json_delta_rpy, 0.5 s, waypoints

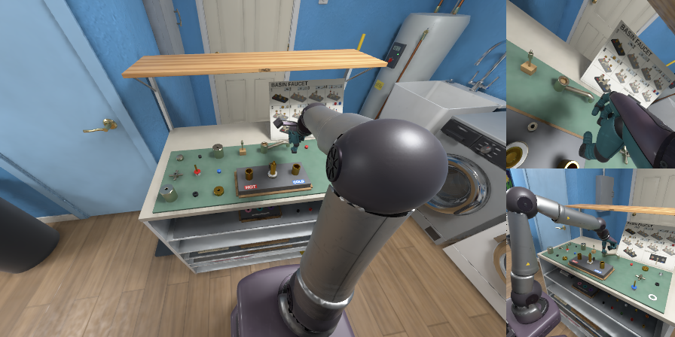R 562 -93 124, 0 0 -100, 99 -12 0, 20, tips 17 22 106, 17 71 108, 6 44 74, -10 40 66, -22 39 60. Base. Head -7 46. Camera 22 143 580, 69 -9 -72, -13 -99 0

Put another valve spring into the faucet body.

{"arm": {"position": {"x": 78.1, "y": -205.1, "z": -35.6}, "rotation": {"roll": -0.3, "pitch": -0.3, "yaw": -4.7}, "thumb": {"thumb_x": 0.4, "thumb_y": -0.5, "thumb_z": 0.4}, "index": {"index_x": 0.0, "index_y": 0.1, "index_z": 0.5}, "middle": {"middle_x": 0.0, "middle_y": 0.0, "middle_z": 0.1}, "ring": {"ring_x": 0.0, "ring_y": 0.1, "ring_z": -0.1}, "little": {"little_x": 0.2, "little_y": 0.0, "little_z": 0.0}}, "base": {"forward": 0.0, "left": -0.1, "turn_left": 0.0}}
